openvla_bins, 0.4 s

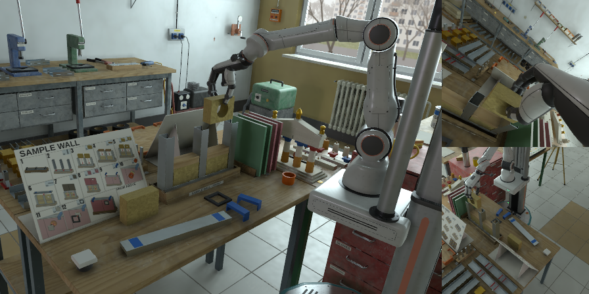R -4 -206 1564, -16 89 43, -70 -41 59, 41, tips 21 34 176, 33 96 178, 9 97 177, -14 60 80, -31 60 73. Base. Camera 759, 9 -93 -36

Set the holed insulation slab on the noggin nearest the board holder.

128 133 131 121 125 135 50 128 128 128 128 128 128 128 128 128 128 128 128 128 128 128 128 128 128
